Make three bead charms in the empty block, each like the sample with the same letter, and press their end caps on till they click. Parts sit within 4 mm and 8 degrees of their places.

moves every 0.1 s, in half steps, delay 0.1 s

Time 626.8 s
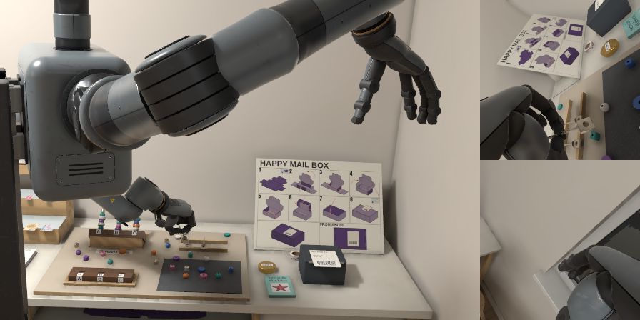C516 R561545472501600500591499541096t517487622i529606623m506607625r482607621e485526397 L457670627496589545419523446000t517460606i524451608m506455563r487458557e361590598

L435466436535498503500e458492460
L435466436537498504500e464494460
L435466436537498504500e470494462
L432466437538498502500e472492463
L432468437538498502500e476496463
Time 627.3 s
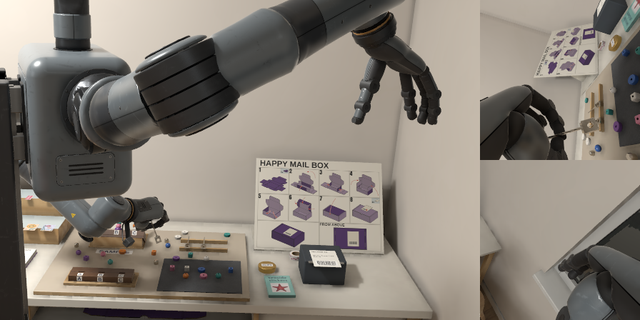C516 R561545472501600500591499541096t517487622i529606623m506607625r482607621e485526397 L439659611494569572419539456000t517460606i524451608m506455563r486457556e351587588

L437476441539496505500e483504461
L443488448539496505500
L451506455537498504500
L463526464537498504500t501495498
L473546475537496504500
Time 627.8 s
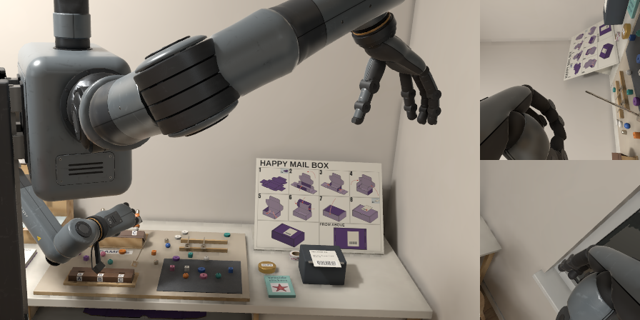C516 R561545472501600500591499541096t517487622i529606623m506607625r482607621e485526397 L425657598491539592418550471000t517459606i524451608m506455563r486457556e349592578

L483564483538496502500
L491570490533498502500
L497564497525498503500
L500546500514498501500
L500520500t502497499i500503498m500500499r500499499
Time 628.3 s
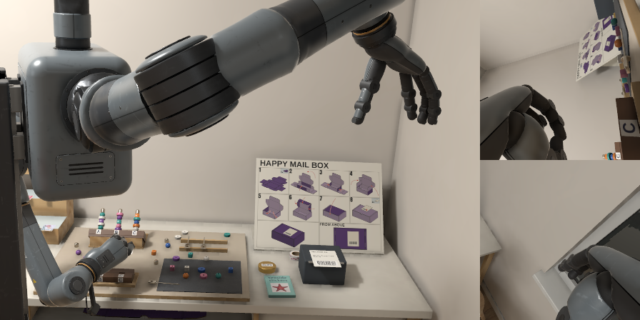C516 R561545472501600500591499541096t517487622i529606623m506607625r482607621e485526397 L423672595489512599418555484000t516459606i524451608m506455563r486457556e362607569

Lt501500500i500501500m500500501r500500501
L497500501499500502500i500500499m500501503r500501502
Li500500499m500501504r500502504
Li500500499m500501503
L504502501497502501500t501500500m500500503r500501503
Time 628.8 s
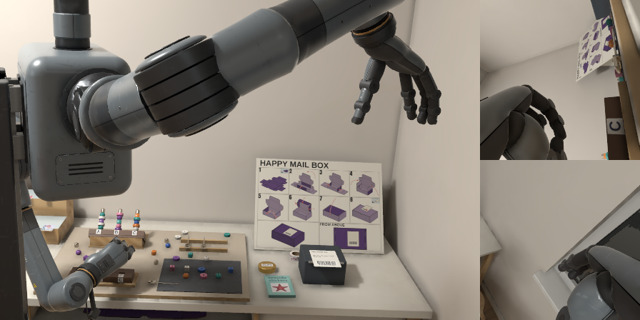C516 R561545472501600500591499541096t517487622i529606623m506607625r482607621e485526397 L422672595489512599418554484000t516460607i524450608m506456566r487459559e363607569

L507502503491508507500t501504500i500495500m500500504r500501503
L511504504486516514500t501509501i501490501m500500506r500501505
L514506508483520517500t500510501i501488501m500500506r500500506
L518508509480522518500t500507501r500500504
L518508509477524519500t500503500
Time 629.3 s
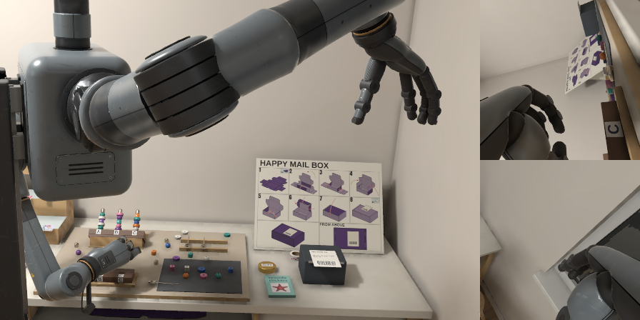C516 R561545472501600500591499541096t517487622i529606623m506607625r482607621e485526397 L426674597500524597410542490006t516470608i525438609m506456574r487460566e358601576

L519506507477524519500i500499500m500500501
L519506507479524520500t501499500i500501500
L519506505479524520500
L519506505477524519500
L519506505477524519500
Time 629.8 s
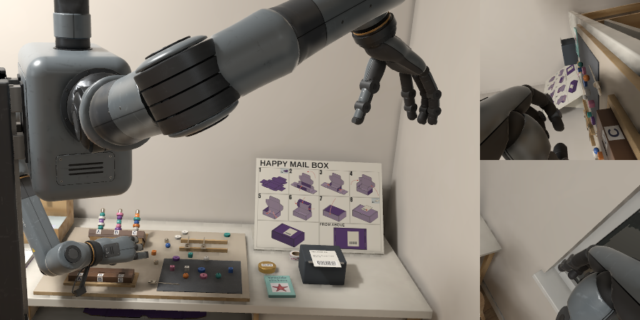C516 R561545472501600500591499541096t517487622i529606623m506607625r482607621e485526397 L432677598514545588403524504006t517470608i525438609m506456575r487460566e355591590

L519506505479524520500
L519506505479524520500
L520506504477524519500
L521506502477524519500
L519508501479524520500
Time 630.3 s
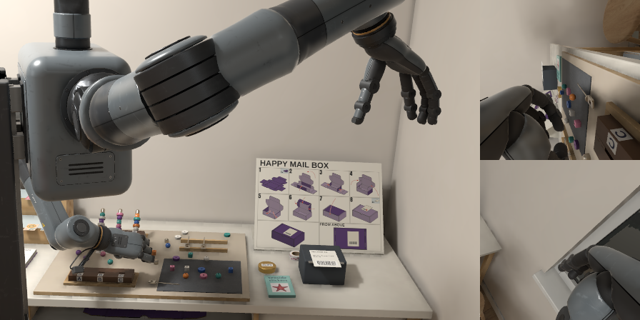C516 R561545472501600500591499541096t517487622i529606623m506607625r482607621e485526397 L438679599522565572403508522006t518469608i525438609m506456575r487460566e357581602

L519508501479524520500
L521506502477524519500
L522506500477524519500
L520508499477524519500
L520508497477522519500
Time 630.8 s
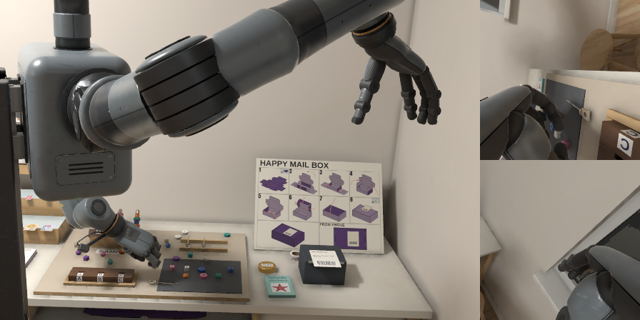C516 R561545472501600500591499541096t517487622i529606623m506607625r482607621e485526397 L443682598523582552410497543006t518469608i525438609m506456575r487460566e363573613

L520506497479522522500
L519506495479524522500
L523508492477524519500
L522510494477524519500e500528489
L520508493479524520500e500536485
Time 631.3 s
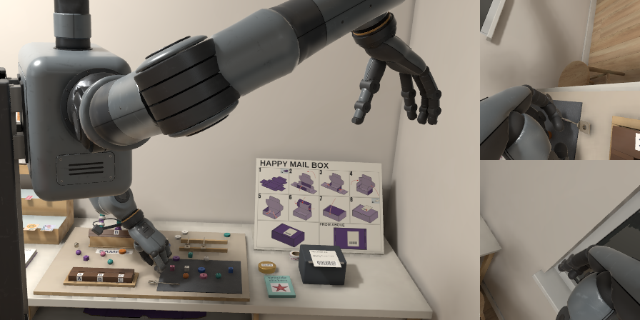C516 R561545472501600500591499541096t517487622i529606623m506607625r482607621e485526397 L449685596515594530423492563006t518469608i525438609m506456575r487460566e368573616

L518508492479524520500
L521508491477524521500
L521510489477522521500
L521510489479522520500
L519508490480520518500
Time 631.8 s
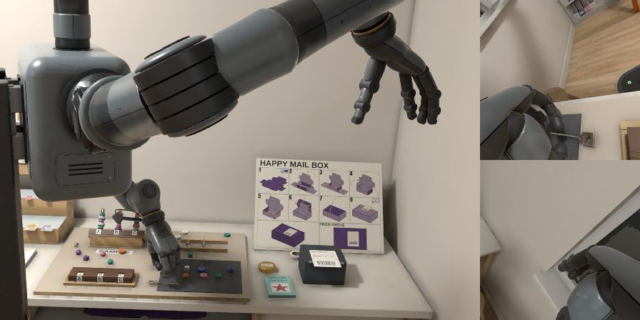C516 R561545472501600500591499541096t517487622i529606623m506607625r482607621e485526397 L454688593500600508440494580006t518469608i525438609m506456575r487460566e377582617

L514506492485518516500
L507504494490512509500
L503502497
L501500498499500502500
hold
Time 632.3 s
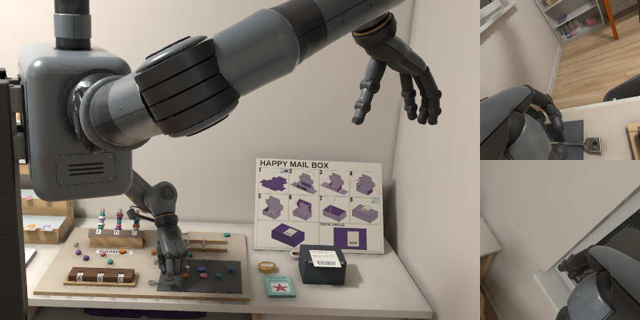C516 R561545472501600500591499541096t517487622i529606623m506607625r482607621e485526397 L456689591493600500448496585006t518469608i525438609m506456575r487460566e383585617

hold
L498518499
L499534497
L501534498
L500528500
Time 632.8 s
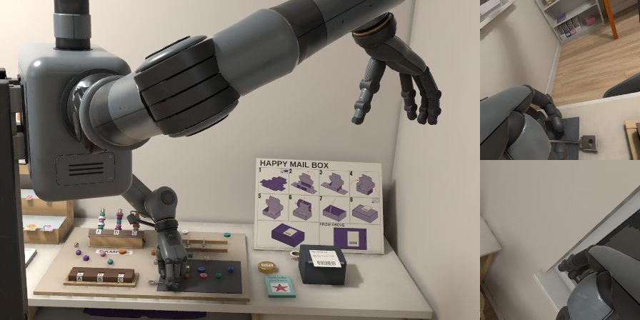C516 R561545472501600500591499541096t517487622i529606623m506607625r482607621e485526397 L456694591493600500448496585006t518469608i525438609m506456575r487460566e385589616

L501516498
Li500499501
Li500500501
Lt500497499i500502499m500500498r500500498
Lt501495498i500505498m500500497r500500497
L497504503t500495499
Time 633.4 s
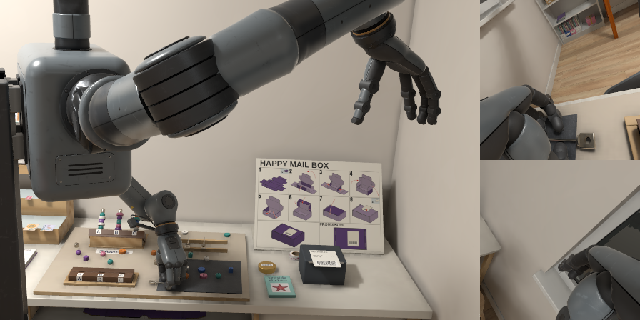C516 R561545472501600500591499541096t517487622i529606623m506607625r482607621e485526397 L456695591493600500448496585004t518468606i525440607m506456574r487460565e385590615

L497500503i500503500m500500497r500500497
Lt500497500i500502501m500500497r500500497
L500498500m500500497
Lt500497500i500503500m500500497r500500497
Lt500497500i500503500m500500497
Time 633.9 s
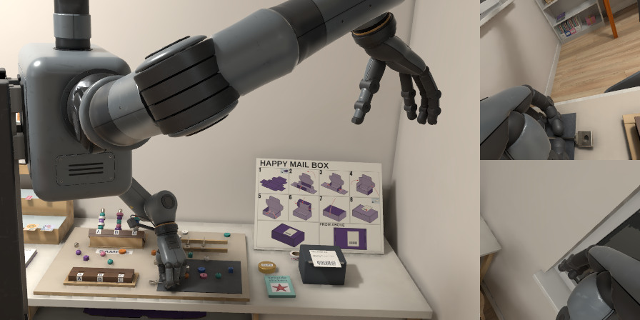C516 R561545472501600500591499541096t517487622i529606623m506607625r482607621e485526397 L456695591493600500448496585000t518463605i525445607m506456569r487460561e385590615

Lt500497499i500503499m500500497r500499497
Lt499501502i500499502m500500507r500500507
Lt500501501i500499501
Lt500500501i500501500m500500504r500500505
Lt501497499i500502499m500500498r500499498
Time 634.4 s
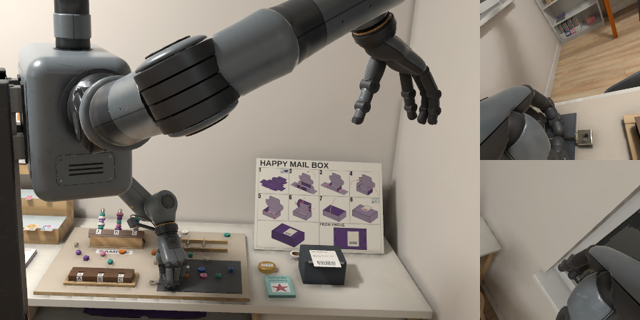C516 R561545472501600500591499541096t517487622i529606623m506607625r482607621e485526397 L456695591493600500448496585000t518462606i525446607m506457574r487460565e385590615

Li500503499r500500497
L498496499t500498500i500502500m500500497r500500497
L496474500m500500497r500500497
L491452505501498498500
L486446509507494494500t500498500i500503499
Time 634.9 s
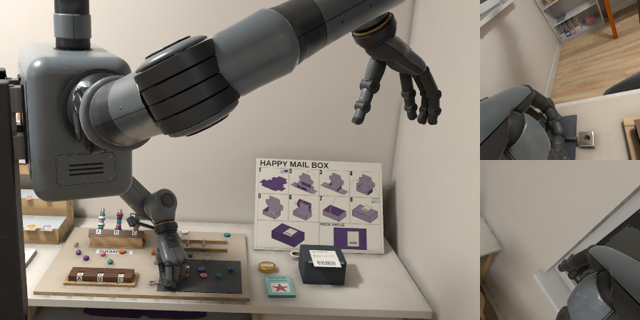C516 R561545472501600500591499541096t517487622i529606623m506607625r482607621e485526397 L455691592493600500447496585000t518460607i524448608m506456569r487459561e383585617

L481452510511488489500t500498499
L479464509515484484500
L482476508520480482500t501497499
L482482508521478480500
L481482510521480480500i500503498
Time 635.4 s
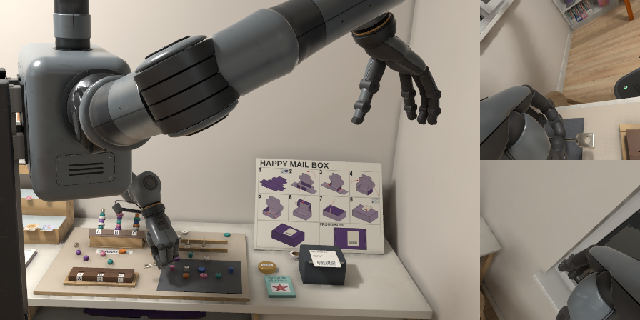C516 R561545472501600500591499541096t517487622i529606623m506607625r482607621e485526397 L451681595505599514435492576000t517460607i524448608m506457568r487459560e371572618

L477484510521480480500
L479484511521478480500
L477486510521478480500
L477486510521480480500
L475486509523480481500e484486492
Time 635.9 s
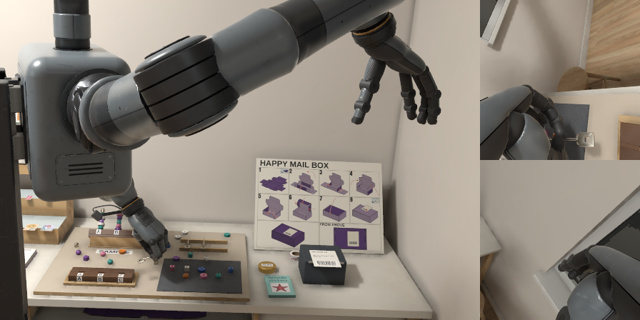C516 R561545472501600500591499541096t517487622i529606623m506607625r482607621e485526397 L445676598518592535420493560000t517460607i524448608m506457568r487459560e365563617

L474486507523478481500e481494488
L475486503521478478500
L476486501521478478500
L476486501523478481500
L477486499523478481500
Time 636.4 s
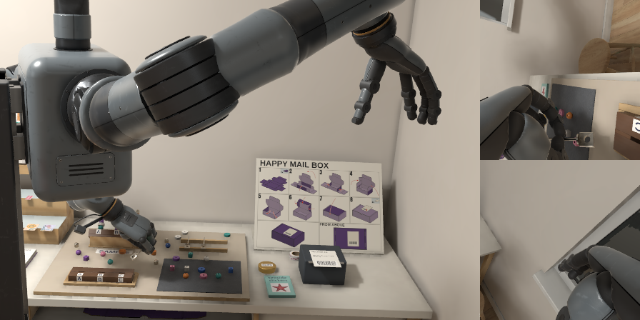C516 R561545472501600500591499541096t517487622i529606623m506607625r482607621e485526397 L439672600524578557409498541000t517460607i524448608m506457568r487459560e358564612

L475486497523480481500
L475486497523480481500
L476488495521478480500
L476488490521478480500
L475488488523480481500
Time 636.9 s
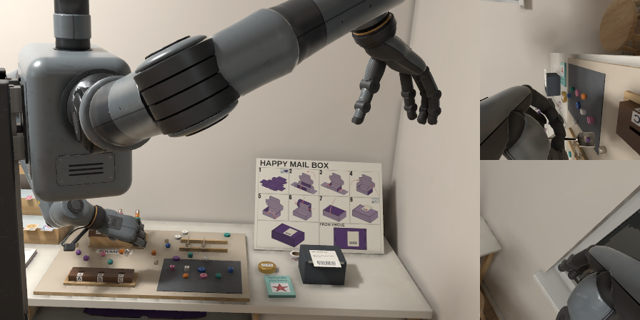C516 R561545472501600500591499541096t517487622i529606623m506607625r482607621e485526397 L433668600524562575403507525000t517460607i524448608m506457568r487459560e352570604

L475488488523480481500
L478490489521478480500
L480494490521478480500
L482498491523478481500
L486502492523478481500
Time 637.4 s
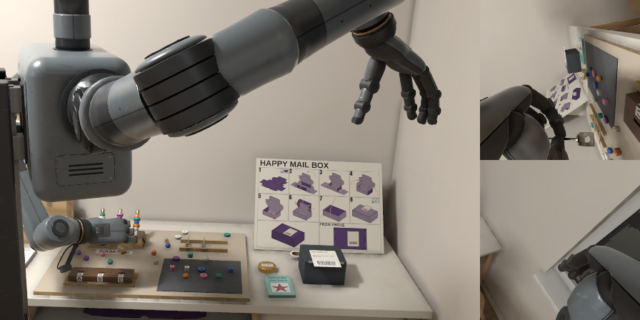C516 R561545472501600500591499541096t517487622i529606623m506607625r482607621e485526397 L425664597516539591403524507000t517460607i524448608m506457568r487459560e347583588

L488506493521478480500
L488508493521480480500
L490512494521480480500
L491516496521478480500
L496520499521478480500
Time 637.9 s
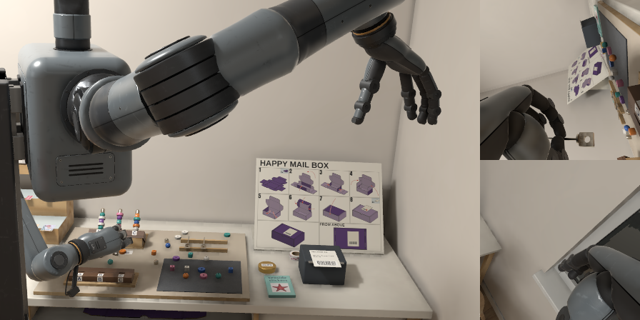C516 R561545472501600500591499541096t517487622i529606623m506607625r482607621e485526397 L422665595503518598409542495000t517460607i524448608m506457568r487459560e352597574

L498524499520478482500
L500522500516482487500e540542458
L501518498510488491500
L501510498505494493500
L500504500501498498500
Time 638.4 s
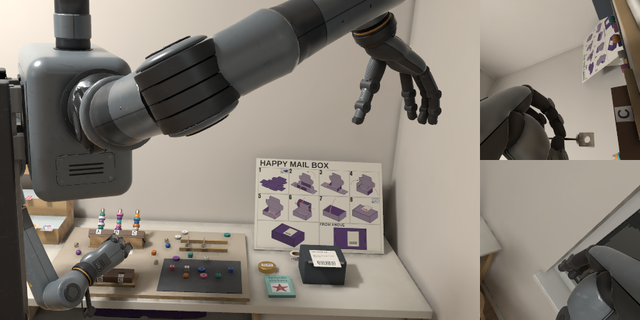C516 R561545472501600500591499541096t517487622i529606623m506607625r482607621e485526397 L421670595490503599417555489000t517460607i524448608m506457568r487459560e362607565

hold
hold
L509510499497504501500
L517520496495508502500
L517522496495508502500t501498500i500504497
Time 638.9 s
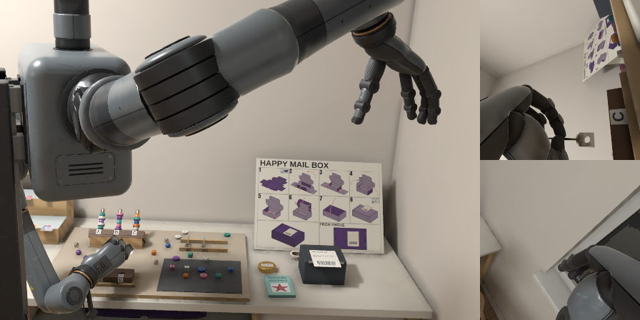C516 R561545472501600500591499541096t517487622i529606623m506607625r482607621e485526397 L422672595491504599417554490000t517460607i524448608m506457568r487459560e363608566

L514520497497506503500
L509518499497504501500
L502514501
L497512501
L500512500
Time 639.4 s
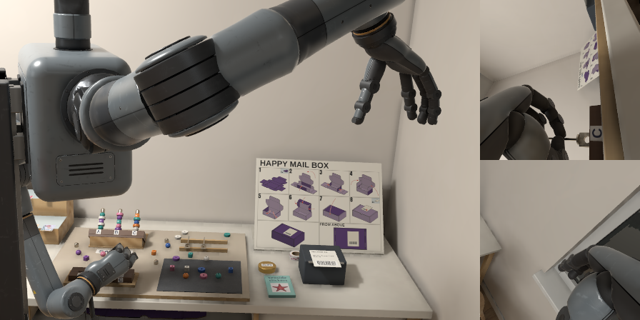C516 R561545472501600500591499541096t517487622i529606623m506607625r482607621e485526397 L424677594495507600416553492000t517460607i524448609m506457568r487459560e366610565

hold
hold
hold
L499488502
L499472502
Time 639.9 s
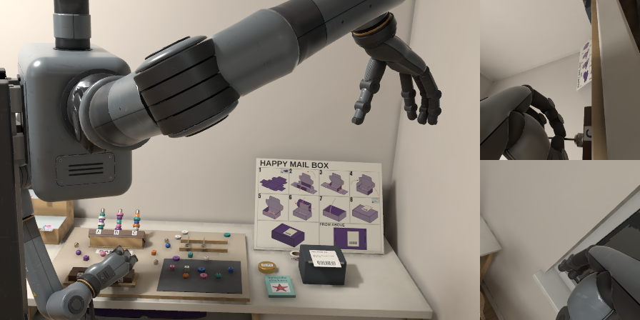C516 R561545472501600500591499541096t517487622i529606623m506607625r482607621e485526397 L425677594495507600416553492000t517460607i524448609m506457568r487459560e366610565

L500466500
L498472499
L498484499
L500494500
hold
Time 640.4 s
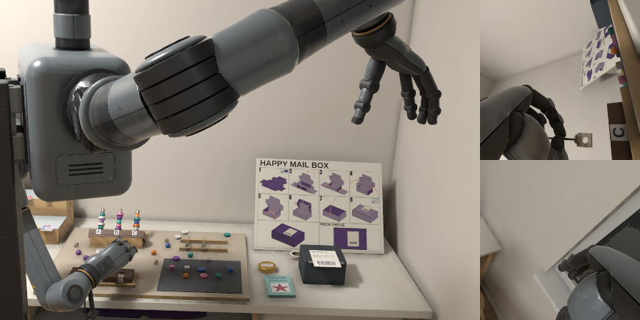C516 R561545472501600500591499541096t517487622i529606623m506607625r482607621e485526397 L424671594495507600416553492000t517460607i524448609m506457568r487459560e362607567

hold
L500516500496498499500
L500530500494498498500
L500528500496498499500
L500520500
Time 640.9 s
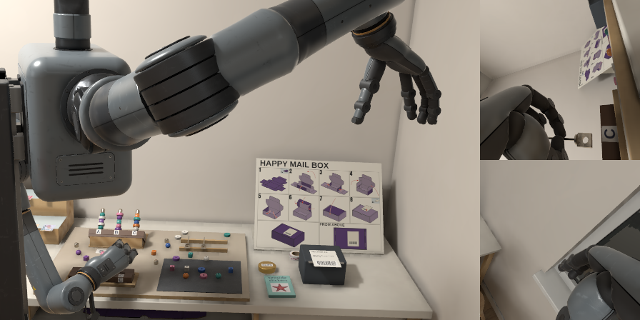C516 R561545472501600500591499541096t517487622i529606623m506607625r482607621e485526397 L424675594494509599416554490000t517460607i524448609m506457568r487459560e364609566

L500516500498500499500
L500516500
hold
hold
hold
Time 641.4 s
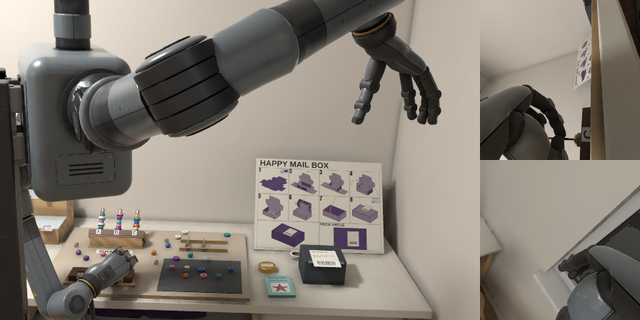C516 R561545472501600500591499541096t517487622i529606623m506607625r482607621e485526397 L425679594494510599417554489000t517460607i524448609m506457568r487459560e367610565

L499510502t501499500i500502499
L500520500t501500500i500501500
L500514500t500501500i500499500
L500504500t500502500i500498500
Lt500503500i500497500
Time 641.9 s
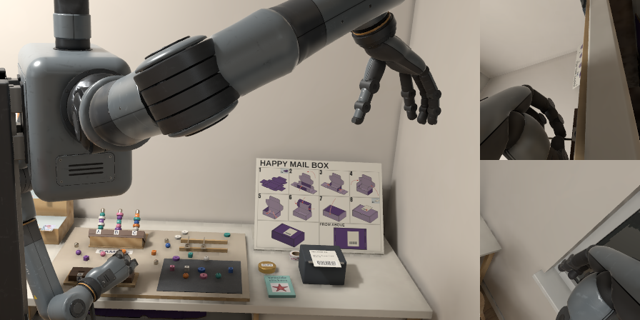C516 R561545472501600500591499541096t517487622i529606623m506607625r482607621e485526397 L425681594494510599417554489000t517460607i524447609m506457568r487459560e369612564

Lt500504500i500496500
Lt500506500i501493500m500500503r500500503
Lt500505500m500500505r500501505
Lt500504500m500500505
L501496498r500500503
